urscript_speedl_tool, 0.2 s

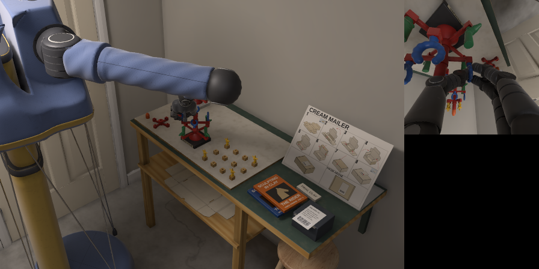R -104 1136 1811, -12 78 61, -99 -10 -7, 0, tips 0 -10 176, 15 9 178, -15 8 178. Base. Camera 1300, 0 57 82, 100 1 0

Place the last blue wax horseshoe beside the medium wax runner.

speedl(in_tool([0.000, 0.000, 0.000, 0.00, 0.00, 0.00]), a=5)
rq_move(255)
set_thumb([0.000, -0.025, 0.005])
set_index([0.000, 0.044, 0.016])
set_middle([0.000, 0.031, 0.011])
set_base([0.000, 0.000, 0.00])
